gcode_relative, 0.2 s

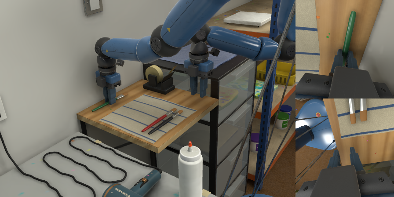R 325 -2 66, 0 1 -100, 100 -5 0, 28. L 651 135 13, 6 -1 -100, 100 -8 6, 14. Base. Camera -195 931 579, 57 -69 -44, -79 -60 -7

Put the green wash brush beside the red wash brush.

T2 G91 G1 X0.3 Y0.1 Z-0.4 A0.0 B0.0 C0.0 S0.0
